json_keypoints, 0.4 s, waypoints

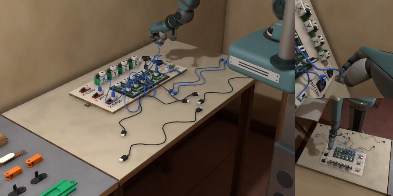R 685 -11 150, 32 -31 -89, 90 40 19, 2, tips 17 33 125, 16 56 125, 7 45 63. Base. Camera -654 1175 867, 67 -56 -49, -64 -76 -1
{"arm": {"points": [646.5, 26.1, 256.9, 675.0, -15.6, 147.5, 695.1, -6.7, 151.6], "thumb": [17.2, 33.4, 124.8], "index": [16.0, 56.4, 125.5], "middle": [6.5, 45.1, 63.3]}, "base": [0.0, 0.0, 0.000]}

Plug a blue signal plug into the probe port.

{"arm": {"points": [621.2, -5.3, 207.6, 644.2, -31.9, 92.4, 663.3, -27.9, 97.0], "thumb": [17.3, 40.0, 123.5], "index": [17.0, 50.9, 123.6], "middle": [6.5, 44.2, 64.5]}, "base": [0.0, 0.0, -0.001]}
